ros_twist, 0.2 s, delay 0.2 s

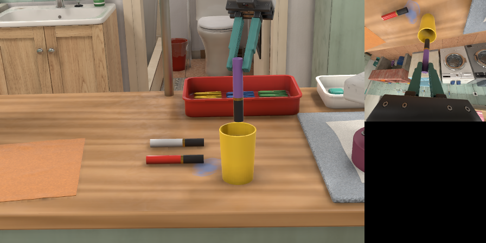R 200 230 222, -27 58 -76, -91 -42 0, 16. Camera -408 908 490, 69 -61 -38, -67 -74 -4

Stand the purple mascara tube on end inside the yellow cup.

twist: {linear: {x: -0.002, y: 0.000, z: -0.106}, angular: {x: 0.00, y: 0.00, z: 0.00}}
gripper: {position: 0.000}
